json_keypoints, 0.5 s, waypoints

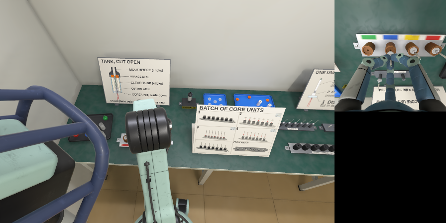R 384 106 93, 0 1 -100, 49 87 1, 0, tips 0 -7 146, 8 4 146, -7 4 147. Base. Camera -38 -29 996, 54 4 -84, 6 -100 -2
{"arm": {"points": [384.7, 104.7, 212.6, 379.5, 97.5, 92.5, 389.5, 115.1, 92.7], "thumb": [0.0, -6.6, 146.3], "index": [8.2, 4.4, 146.0], "middle": [-7.2, 4.2, 146.5]}, "base": [0.0, 0.0, 0.000]}

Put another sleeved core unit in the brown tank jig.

{"arm": {"points": [384.9, 106.3, 190.6, 379.5, 97.6, 70.6, 389.4, 115.0, 70.6], "thumb": [0.0, -3.3, 144.6], "index": [2.7, 1.0, 142.5], "middle": [-1.0, 0.6, 143.0]}, "base": [-0.1, 0.2, 0.000]}
